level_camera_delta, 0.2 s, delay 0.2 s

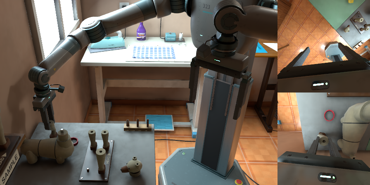R -421 828 1062, 0 100 1, -17 1 -99, 39. L 217 462 679, 0 100 0, -77 0 64, 128. Base. Camera 920, 0 52 85, 100 0 0

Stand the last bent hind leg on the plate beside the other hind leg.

R514464495500516500492 L500500500 B500500500
